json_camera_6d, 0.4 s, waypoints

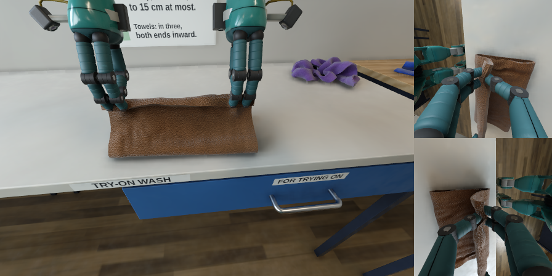R 57 -71 291, 2 92 38, 8 38 -92, 0, tips 0 -9 145, 12 5 147, -12 5 147. L -155 -65 285, 2 92 39, -6 -39 92, 0, tips 0 10 145, 12 -6 147, -12 -7 148. Base. Head -6 40. Camera 1052, 0 -76 -64
{"right": {"position": [0.057, -0.071, 0.291], "rotation": [0.997, -0.045, 0.065, 0.078, 0.378, -0.923], "gripper": 0.000, "thumb": [0.000, -0.009, 0.145], "index": [0.012, 0.005, 0.147], "middle": [-0.012, 0.005, 0.147]}, "left": {"position": [-0.155, -0.065, 0.285], "rotation": [-0.998, 0.041, -0.049, -0.061, -0.389, 0.919], "gripper": 0.000, "thumb": [0.000, 0.010, 0.145], "index": [0.012, -0.006, 0.147], "middle": [-0.012, -0.007, 0.148]}, "base": [0.000, 0.000, 0.000], "head": [-0.100, 0.701]}

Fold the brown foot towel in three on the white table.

{"right": {"position": [0.054, -0.072, 0.335], "rotation": [0.997, -0.048, 0.064, 0.077, 0.336, -0.939], "gripper": 0.000, "thumb": [0.000, 0.015, 0.132], "index": [0.012, -0.016, 0.136], "middle": [-0.012, -0.014, 0.136]}, "left": {"position": [-0.158, -0.065, 0.328], "rotation": [-0.998, 0.034, -0.055, -0.063, -0.342, 0.937], "gripper": 0.000, "thumb": [0.000, -0.015, 0.132], "index": [0.012, 0.013, 0.137], "middle": [-0.012, 0.015, 0.136]}, "base": [0.000, 0.000, 0.000], "head": [-0.099, 0.701]}
